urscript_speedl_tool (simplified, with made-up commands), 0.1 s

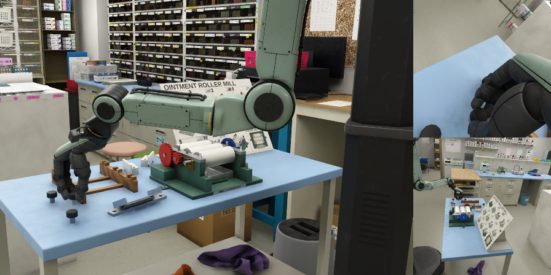R -316 372 1010, -1 100 0, -81 -1 58, 16, tips 20 37 148, 31 72 149, 8 71 149, -14 49 74. Base. Camera 420, 0 22 98, 100 -2 0

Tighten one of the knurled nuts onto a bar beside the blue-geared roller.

speedl(in_tool([-0.071, -0.033, -0.214, 0.00, 0.00, 0.00]), a=5)
rq_move(252)
set_thumb([0.000, 0.000, 0.000])
set_index([0.000, 0.000, 0.000])
set_middle([0.000, 0.000, 0.000])
set_ring([0.000, 0.010, -0.010])
set_base([0.000, 0.000, 0.00])
